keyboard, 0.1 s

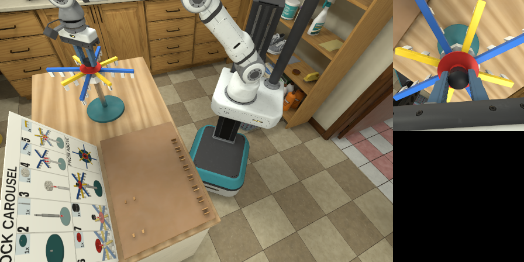R -348 475 646, 0 100 0, -96 0 29, 31. Base. Camera 1605, 7 80 60, 100 -9 0

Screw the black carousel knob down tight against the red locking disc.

> z39
